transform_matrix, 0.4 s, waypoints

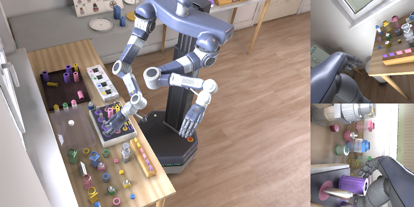R 598 -13 108, 25 -63 -74, 94 35 3, 43, tips 15 18 124, 24 76 126, 6 75 125, -10 41 61, -22 40 56. L 391 351 242, 20 2 -98, -97 -10 -20, 96, tips 15 12 123, 21 -106 124, 4 -106 125, -13 -107 122, -28 -104 102. Base. Camera 1263 762 1442, -55 -39 -74, -64 77 7
right matrix: -0.238 0.937 0.254 0.598 0.696 0.347 -0.629 -0.013 -0.677 0.027 -0.735 0.108; gripper: 0.043; thumb: 0.015 0.018 0.124; index: 0.024 0.076 0.126; middle: 0.006 0.075 0.125; ring: -0.010 0.041 0.061; little: -0.022 0.040 0.056
left matrix: 0.101 -0.974 0.201 0.391 -0.995 -0.099 0.020 0.351 0.000 -0.202 -0.979 0.242; gripper: 0.096; thumb: 0.015 0.012 0.123; index: 0.021 -0.106 0.124; middle: 0.004 -0.106 0.125; ring: -0.013 -0.107 0.122; little: -0.028 -0.104 0.102
base: 0.000 0.000 0.000

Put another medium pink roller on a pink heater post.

right matrix: -0.225 0.947 0.229 0.592 0.746 0.319 -0.584 -0.028 -0.626 0.039 -0.779 0.163; gripper: 0.041; thumb: 0.015 0.019 0.124; ring: -0.010 0.041 0.064; little: -0.022 0.040 0.058
left matrix: 0.101 -0.974 0.200 0.391 -0.995 -0.099 0.021 0.351 -0.001 -0.201 -0.979 0.242
